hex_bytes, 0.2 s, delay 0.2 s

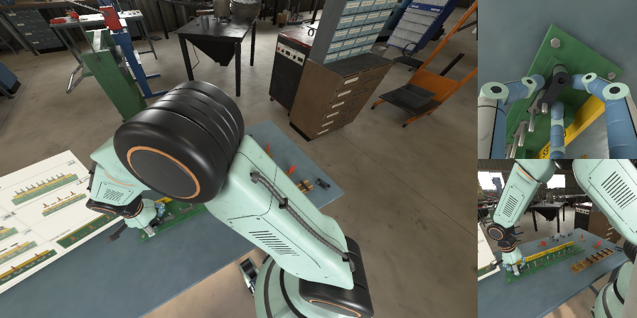R -318 609 184, -4 100 7, -46 -8 88, 38, tips 0 -27 146, 23 13 147, -23 13 146. Base. Head -28 52. Camera 643, 0 79 62, 100 0 0

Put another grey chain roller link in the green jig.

7F781F702800800800BB9800800800800800800800800800800800800800800
